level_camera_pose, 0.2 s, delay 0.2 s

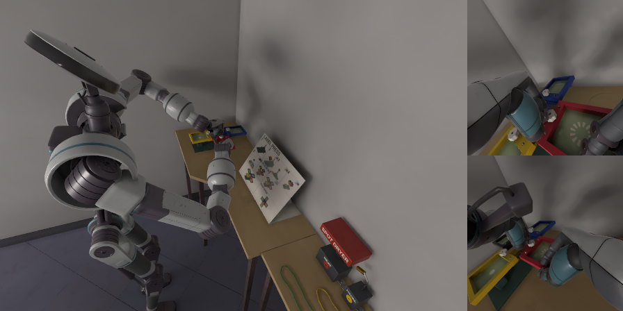R -64 926 1253, -48 67 56, 76 0 65, 1, tips 23 42 153, 26 71 155, 9 56 78. L -59 906 1378, 21 94 26, -38 33 -87, 0, tips 30 -54 100, 26 -60 154, 8 -54 93. Base. Camera 1019, 2 62 78, 100 -3 0
R484732563452567556576500565001t500500500i500500500m500500500 L485726595521594526462533413000t500500500i500500500m500500500 B500500500

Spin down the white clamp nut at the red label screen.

R484731564451567556576500566000t502528489i503472487m500499501 L488726587521594526462533413000i500501500
